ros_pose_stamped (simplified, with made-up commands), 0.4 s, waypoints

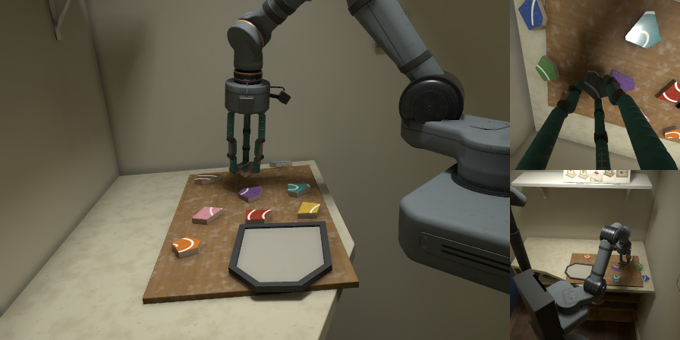R 595 79 924, 15 2 -99, -96 -25 -15, 47. Base. Camera -141 721 1243, 70 -64 -33, -69 -72 -8
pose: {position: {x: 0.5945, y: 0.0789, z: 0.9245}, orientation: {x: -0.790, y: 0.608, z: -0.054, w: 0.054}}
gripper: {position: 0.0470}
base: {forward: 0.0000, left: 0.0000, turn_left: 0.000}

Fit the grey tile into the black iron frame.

pose: {position: {x: 0.4575, y: 0.1619, z: 0.9502}, orientation: {x: -0.752, y: 0.643, z: -0.075, w: 0.122}}
gripper: {position: 0.0387}
